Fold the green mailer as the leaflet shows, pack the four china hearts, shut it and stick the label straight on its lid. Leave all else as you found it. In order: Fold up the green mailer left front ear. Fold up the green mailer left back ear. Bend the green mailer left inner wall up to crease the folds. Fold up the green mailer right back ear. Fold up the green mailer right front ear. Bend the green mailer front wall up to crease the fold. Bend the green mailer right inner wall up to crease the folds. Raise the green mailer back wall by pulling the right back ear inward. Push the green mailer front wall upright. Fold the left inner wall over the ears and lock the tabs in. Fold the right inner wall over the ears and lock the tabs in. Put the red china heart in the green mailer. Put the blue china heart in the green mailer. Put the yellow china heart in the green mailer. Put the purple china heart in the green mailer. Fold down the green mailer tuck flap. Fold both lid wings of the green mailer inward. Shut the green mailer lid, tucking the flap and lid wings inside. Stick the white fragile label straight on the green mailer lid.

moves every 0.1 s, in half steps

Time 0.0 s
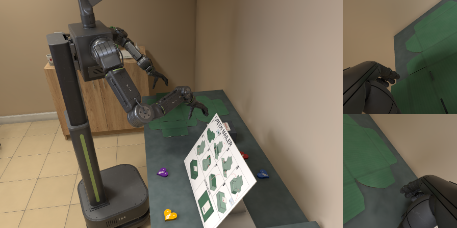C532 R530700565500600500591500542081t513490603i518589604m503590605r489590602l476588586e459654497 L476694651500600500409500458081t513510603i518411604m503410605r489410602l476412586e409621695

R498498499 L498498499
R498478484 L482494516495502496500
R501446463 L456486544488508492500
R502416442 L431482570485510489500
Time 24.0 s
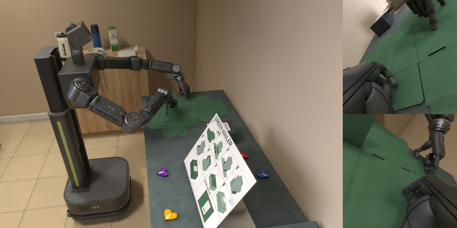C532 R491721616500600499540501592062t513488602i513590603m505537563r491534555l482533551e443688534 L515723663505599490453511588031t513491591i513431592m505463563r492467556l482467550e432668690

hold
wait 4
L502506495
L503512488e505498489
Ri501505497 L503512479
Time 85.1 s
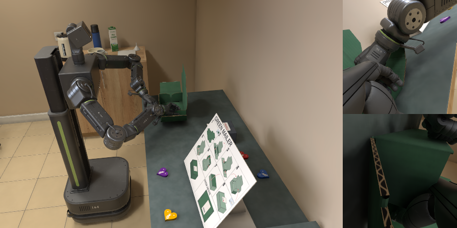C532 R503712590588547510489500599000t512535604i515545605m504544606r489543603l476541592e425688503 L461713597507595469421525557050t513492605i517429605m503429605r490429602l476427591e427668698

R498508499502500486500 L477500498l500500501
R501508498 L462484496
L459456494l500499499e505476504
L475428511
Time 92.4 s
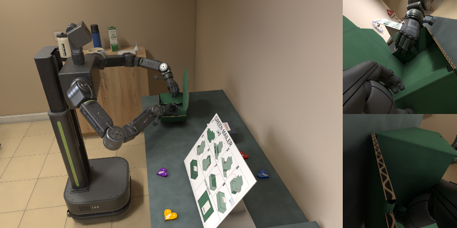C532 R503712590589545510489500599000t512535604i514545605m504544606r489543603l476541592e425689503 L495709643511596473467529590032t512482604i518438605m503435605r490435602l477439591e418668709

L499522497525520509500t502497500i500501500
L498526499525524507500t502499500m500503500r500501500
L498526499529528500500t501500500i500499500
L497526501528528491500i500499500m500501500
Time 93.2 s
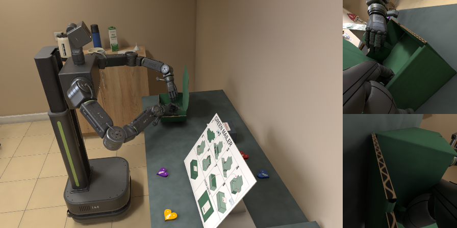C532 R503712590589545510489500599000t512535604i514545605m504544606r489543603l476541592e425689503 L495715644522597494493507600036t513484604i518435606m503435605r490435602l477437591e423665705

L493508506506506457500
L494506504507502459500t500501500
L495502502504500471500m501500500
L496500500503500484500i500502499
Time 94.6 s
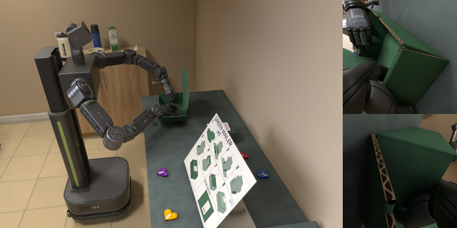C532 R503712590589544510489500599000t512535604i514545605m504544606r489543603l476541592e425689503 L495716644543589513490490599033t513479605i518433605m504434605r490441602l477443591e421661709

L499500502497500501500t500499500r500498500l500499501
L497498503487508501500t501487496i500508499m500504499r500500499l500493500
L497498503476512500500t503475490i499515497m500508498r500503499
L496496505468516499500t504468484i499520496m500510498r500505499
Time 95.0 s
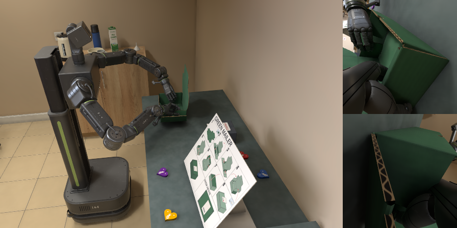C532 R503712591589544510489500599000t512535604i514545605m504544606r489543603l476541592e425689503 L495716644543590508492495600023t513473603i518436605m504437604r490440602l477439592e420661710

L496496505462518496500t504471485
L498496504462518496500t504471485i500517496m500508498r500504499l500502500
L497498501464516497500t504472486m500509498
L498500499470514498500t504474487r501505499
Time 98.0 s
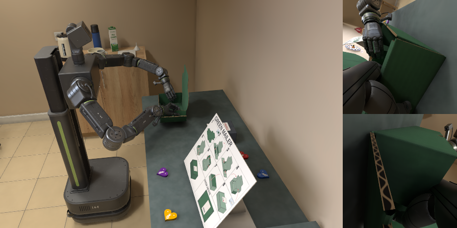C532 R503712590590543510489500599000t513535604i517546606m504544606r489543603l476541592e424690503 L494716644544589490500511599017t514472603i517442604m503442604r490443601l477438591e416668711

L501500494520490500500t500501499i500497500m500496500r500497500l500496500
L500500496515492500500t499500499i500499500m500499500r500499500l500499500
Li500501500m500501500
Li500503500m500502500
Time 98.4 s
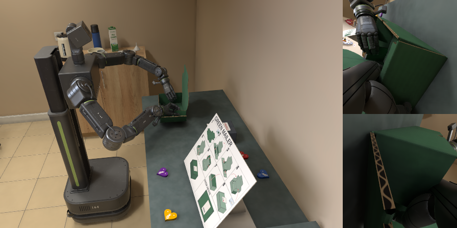C532 R503712590590544510489500599000t513535604i517546606m504544606r489543603l476541592e424690503 L495716644544590499495503600020t513473602i517441604m503441604r490441601l477436591e418664711

Li500502500m500502500
hold
Lt499498500
L500498500504498500500t499506502i501502501m500502501r500503501l500506500
L501498498513494501500t499507502m500502502
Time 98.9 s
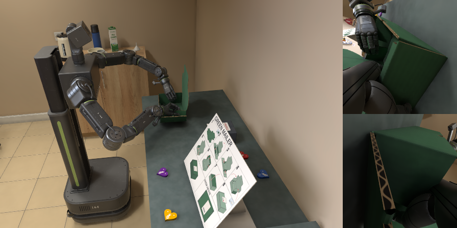C532 R503712590590544510489500599000t513535604i517546606m504544606r489543603l476541592e424690503 L495716644544590501495502600020t512476604i518444605m503443604r490442602l477440591e418663711

L502500496522490501500i500502501m500502502r500504501l500505500
L501500494526488501500i500504500m500504500r500505500l500505500
L502502496522490501500i499500500m500506500r500505500l500505500
Lt501496499i500502499m500502499r500505500l500506500
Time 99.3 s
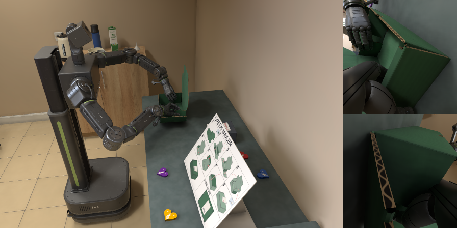C532 R503712590590544510489500599000t513535604i517546606m504544606r489544603l476541592e424690503 L495716644543589514489490599022t512480604i517444605m503446606r490448602l477446591e421659708

L499502502497500501500t502485496i500508497m500504498
L498500505487506501500t503473490i500515495m500507496r500504498
L497498507474512499500t504469486i499519493m500510495r500507497
L497496507466516498500t503472487
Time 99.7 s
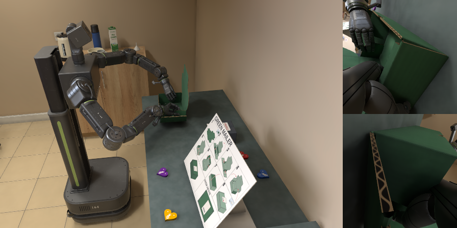C532 R503712591590543510489500599000t513535604i517546606m504544606r489543603l476541592e424690503 L495717645543590506493497600005t513469602i517452603m503451603r489452601l477449591e420661709

L498496505462518496500t503473488i499516494m501509497r501506498l500501500
L498496504462518496500t503475488i500514495r501505498l500503500
L498498504464516497500i500515494m501507498r501506498
L498500504467516496500t503474487m500508497l500501500
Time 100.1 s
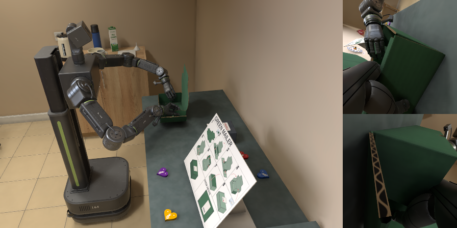C532 R503712591590543510489500599000t513535604i517546606m504544606r489543603l476541592e424690503 L494716645544588483503518598004t512469602i516453604m504452604r490452602l477450592e416668711

L499498502475512497500m500508496l501502499
L499498502484506497500r501507497l501503499
hold
hold
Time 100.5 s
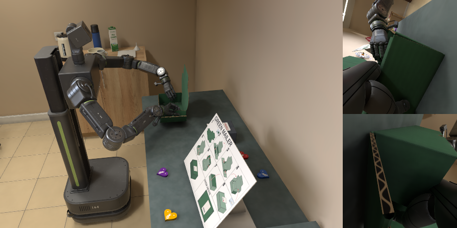C532 R503712590590543510489500599000t513535604i517546606m504544606r489544603l476541592e424690503 L494716645544587475506524597004t512469603i515453604m504453604r490452602l477450592e414672711

hold
L499502497504498500500t503476489i502512495m500507496e506486501
L500506496515494500500t502481492i502509496m500506497r500505498l500502499e511474500
L500514496520490500500t501485494i501507497m500505497
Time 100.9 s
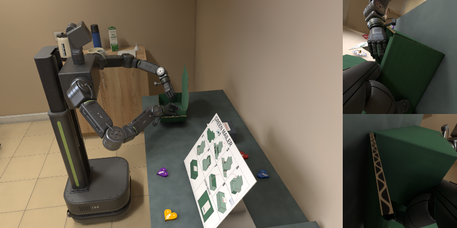C532 R503712590590543510489500599000t513535604i517546606m504544606r489543603l476541592e424690503 L495716645544588481504519598004t513469602i518453604m503452604r490452602l477450592e415670711

Ri500482491 L498524495517490501500t501487495i500506497
L500530496511494500500t500490497i500506498m500504497l501501500
L499536497t501491498i500505499
Ri501483492 L501538498t503489497m500502500r500502500l501500500
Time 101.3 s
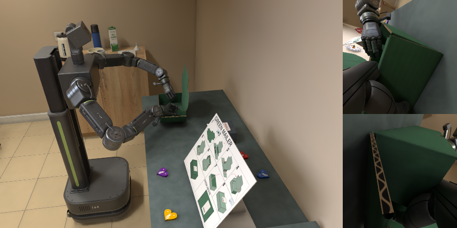C532 R503712590590543510489500599000t513535604i515545605m504544606r489544603l476541592e424690504 L494718644545589488500513599005t511470603i518453604m503453603r490453602l478450592e416667711

L500538500i499504498r500501500
L500536500t503489496m500501500l499500500
L500534500502500501500r500502499
L500526500504498500500t504490497
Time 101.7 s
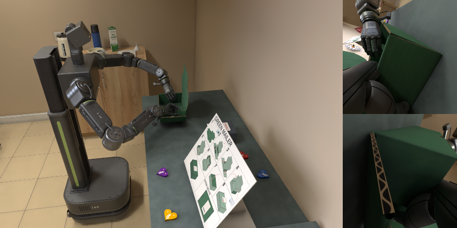C532 R503712590590543510489500599000t513535604i516546605m504544606r489543603l476541592e424690504 L494718644544589488500513599005t510470603i517453604m503452604r489452602l477450592e417668711

L501518498509496500500t504490497i500504499
L502512496518492499500
L502508495524490500500
L502506495522492499500
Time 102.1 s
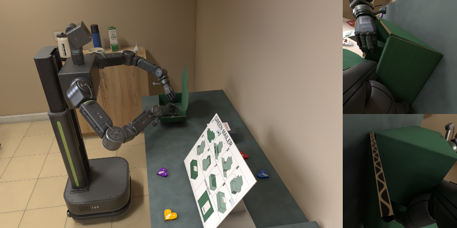C532 R503712590590543510489500599000t513535604i516546605m504544606r489543603l476541592e424690504 L495718644543590499495503600005t511470603i517453604m503452604r489452602l477450592e418665710

L502504496
Lt503490497r501501500
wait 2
R503506499t502521490i501487495m500493496r501496499 Lt502490497
R503504499t501507498i500496499m500498499r500499500
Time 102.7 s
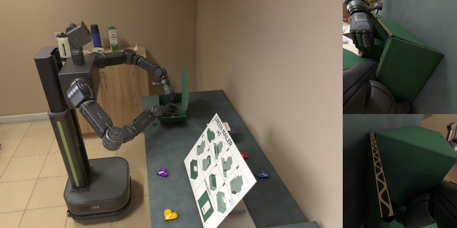C532 R503712590590543510489500599000t513535604i517546606m505544606r489543603l476541592e424690504 L495718644544590503494499600005t511471603i517453604m503452604r490452602l477450592e419662710

R501502498t500499500i499500500m500501500r500501500l500501500
R498498499t500499500i499501500m500501500r500501499l500502500
R490488498t500498500i500501500m500502500r500502500l500503500
R482472496t500498500i500502500m500502500r500503500l500503500
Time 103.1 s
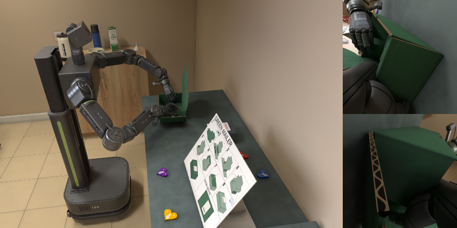C532 R502711590590542510489500599002t514532604i516548606m505546606r489545603l476543592e424690503 L495718644544590503494499600005t511470603i517453604m503452604r490452602l477450592e419662710

R471452496t499495499i500505499m500506499r500507500l499506500
R463432494t499489500i501510500m500508500r501508499l500516500
R454418495t499485500i501512500m500511500r501511499l500517500 Lt502489497i500505499m501502500
R455410493502500501500t500482501i501515500m499517500r500514500l502516500
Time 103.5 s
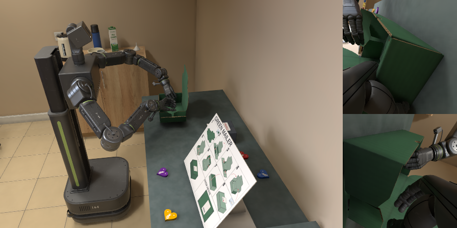C532 R496700590591541510489500599025t512520604i516559606m504557606r490556602l476559592e422687500 L495718644544590503494499600005t511470603i518453605m504452604r490452602l477450592e419662710

R481410489510502511500t500485500i501514499m499516499r500516500l501514500 Li500505498m500503500
R515414482518504523500t500491500
R537422473525504533500r500507500l500507499
R540434461527504537500
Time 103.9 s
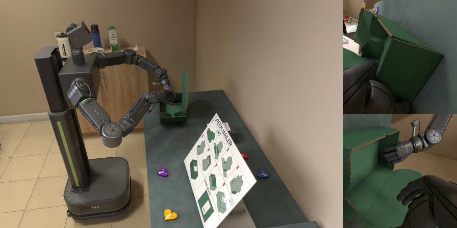C532 R498687586585552513492489599049t512508605i517571605m504571605r490570602l477571592e425680497 L495718644544590503494499600005t511470603i518453604m503452605r490452602l477450592e419662710

R534448449529506537500
R527462440529506537500
R520478432528506539500
R513490427530506540500
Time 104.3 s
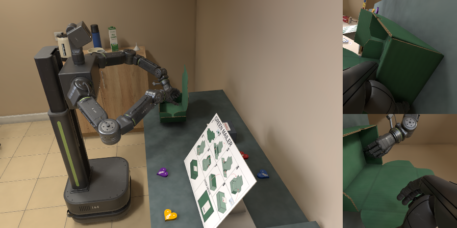C532 R502682577572566520499472596050t512508605i517571605m504571605r490571602l477573592e424672493 L495718644544590503494499600005t511470603i518453604m503452605r490452602l477450592e419662710

R507502422531506538500
R501514419531506538500
R498526418529506537500
R494536421528506539500
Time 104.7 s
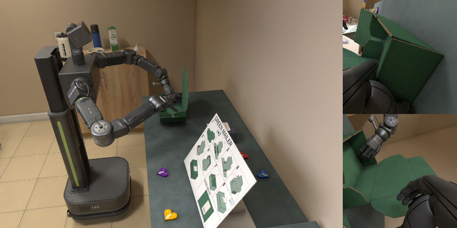C532 R502684564558576530510457590050t512508605i517571605m504571605r490571602l477573592e417670488 L495718644544590503494499600005t510470603i518453604m503452605r490452602l477450592e419662710

R493546422528506539500
R491554428528506539500
R490562434528504539500
R490568440529504537500e477522496
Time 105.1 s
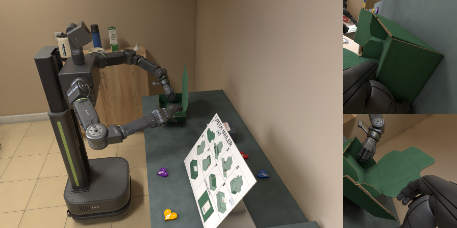C532 R500692554543581540522448583050t512508605i517571605m504571605r490571602l477573592e412672485 L495718644544590503494499600005t510470603i518453604m503452605r490452602l477450592e419662710

R490574449529506537500e488526503
R492576459527506537500e492528507
R494556475519504526500
R497532488510502516500
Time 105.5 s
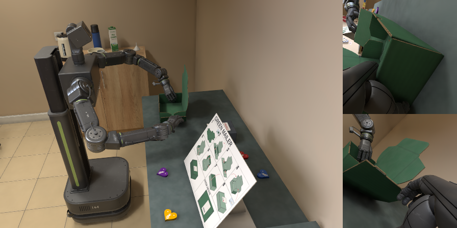C532 R499704547528581552535441573050t512508605i517571605m504571605r490571602l477573592e410677486 L495718644544590503494499600005t510470603i518453604m503452605r490452602l477450592e419662710

R497510497
Lm501503498
hold
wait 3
R499496502
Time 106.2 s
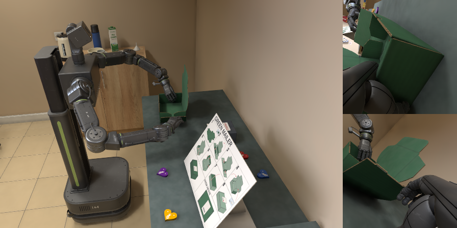C532 R498705546526581553537441572050t512508605i517571605m504571605r490571602l477573592e410677486 L495718644544590503494499600005t510470603i518453604m504452604r490452602l477450592e419662710

hold
hold
hold
R493512539
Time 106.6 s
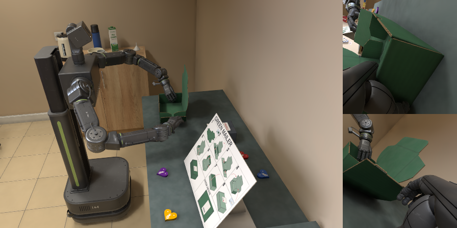C532 R498705546526581552537441572050t512508605i517571605m504571605r490571602l477573592e410677486 L495718644544590503494499600005t510470603i518453604m504452604r490452602l477450592e419662710

R491520573500502500500
R490502594
R491470593503502499500
R492452580503502497500
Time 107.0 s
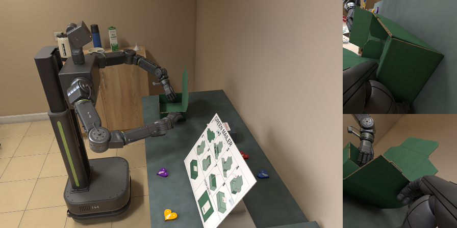C532 R497705560527581552538441571050t512508605i517571605m504571605r490571602l477573592e412679488 L495718644544590503494499600005t510470603i518453604m504452604r490452602l477450592e419662710

R493456574506502496500
R496470573507502494500i501500501e523498513
R496482577509502495500
R494496581509502495500
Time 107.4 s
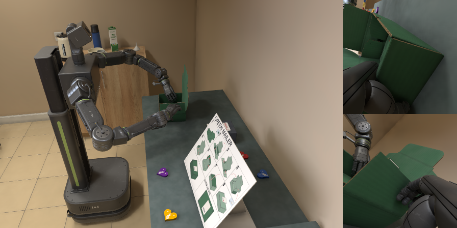C532 R497700572530578555537437569050t512508605i518570606m504571605r490571602l477573592e416678490 L495718644544590503494499600005t510470603i518453604m504452604r490452602l477450592e419662710

R492506582509502495500 Lt503488496i499504499r499501500
R492516575508504497500i500501500
R494522567506502496500
R496524553
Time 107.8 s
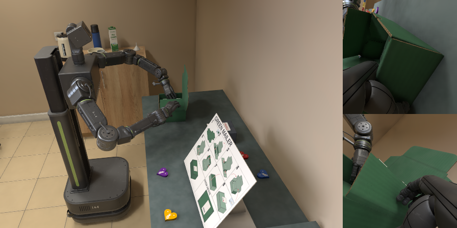C532 R496702584532575558537434565049t512508605i517569606m504571605r490571602l477573592e419681494 L495718644544590503494499600005t511470603i517453604m504452604r489452602l477450592e419662710

R497524540
R497518525i501502500
R499512513500500500500i501501500
Lr501502499
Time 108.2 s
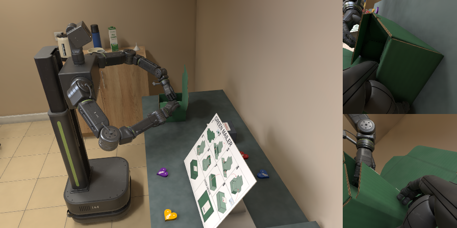C532 R496705588533574559536433565050t512508605i518572605m504571605r490571602l477573592e421684497 L495718644544590503494499600005t510470603i517453605m504452604r489452602l477450592e419662710

hold
hold
R505498509489496506500t500503500i500498500m500497500r500497500l500497500
R510496511477492512500t500505500i500495500m500495500r500495500l500494500e546442505
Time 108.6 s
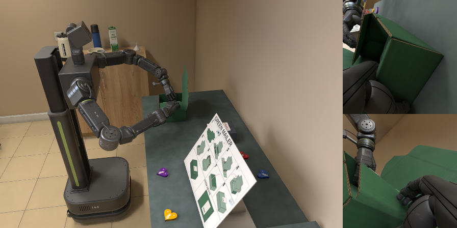C532 R496705589531576557537435566049t512508605i518570605m503569605r490569602l477571592e421684497 L495718644544590503494499600005t510470603i517453604m504452604r490452602l477450592e419662710

R510498511469488515500t500501500i500501500m500500501l500496500e551438510
R507502508472488514500t501509499i500499500m500501500e543452513
R502506505475486511500i500499500m500501500
R500510504478486510500m500499500
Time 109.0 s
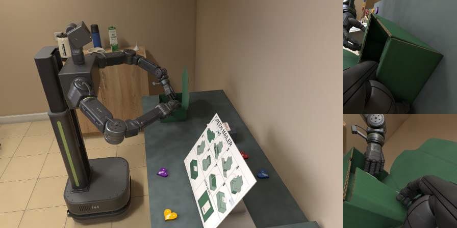C532 R497705589522585547535448578047t512510604i518569605m503570605r490566602l477568592e428675498 L495718644544590503494499600005t511470603i517453605m504452604r490452602l477450592e419662710

R498510504479484508500t501508500i500496500m500496500r500498500l500498500
R498512504479484508500
R498514504479484508500m500496500l500498500
R498514504479484508500
